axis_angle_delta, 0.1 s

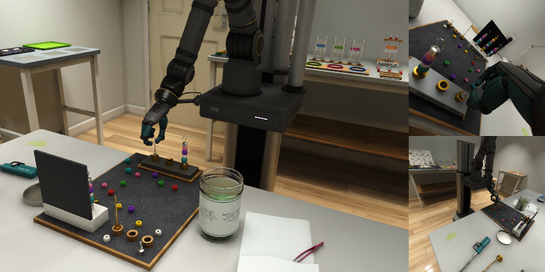R 447 -102 819, 11 -2 -99, 98 -18 12, 5, tips 15 26 91, 15 52 92, 6 37 61. Base. Camera 1128 350 1201, -84 -37 -40, -42 90 4

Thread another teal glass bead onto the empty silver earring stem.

position: 0.0 0.0 1.3; rotation: -0.04 1.00 -0.01 0.3; gripper: 0.6; thumb: 0.0 0.0 0.0; index: 0.0 0.1 0.0; middle: -0.1 0.0 0.1
base: 0.0 0.0 0.0
